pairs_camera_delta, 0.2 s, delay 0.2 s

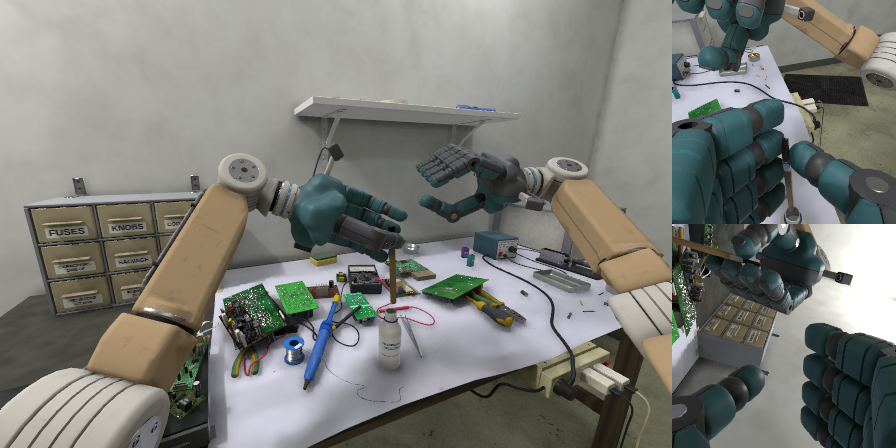R 203 -77 571, -100 6 -1, -4 -87 -48, 34, tips 0 -32 180, 43 28 184, 14 28 184, -14 28 184, -43 28 184. L 93 22 499, 91 32 25, 16 28 -95, 2, tips 0 18 180, 43 -10 183, 14 -10 183, -14 -10 183, -43 -10 183. Head -22 13. Camera 406, 0 -97 -23

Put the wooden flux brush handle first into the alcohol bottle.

R: position x=+0 y=+0 z=+0 grip=-1 thumb thumb_x=+0 thumb_y=+0 thumb_z=+0 index index_x=+0 index_y=+0 index_z=+0 middle middle_x=+0 middle_y=+0 middle_z=+0 ring ring_x=+0 ring_y=+0 ring_z=+0 little little_x=+0 little_y=+0 little_z=+0 | L: position x=-1 y=+7 z=+3 rotation rx=-0.6 ry=+0.1 rz=+1.6 grip=-2 thumb thumb_x=+0 thumb_y=-5 thumb_z=-2 index index_x=+0 index_y=+2 index_z=-1 middle middle_x=+0 middle_y=+2 middle_z=-1 ring ring_x=+0 ring_y=+3 ring_z=-1 little little_x=+0 little_y=+2 little_z=-1
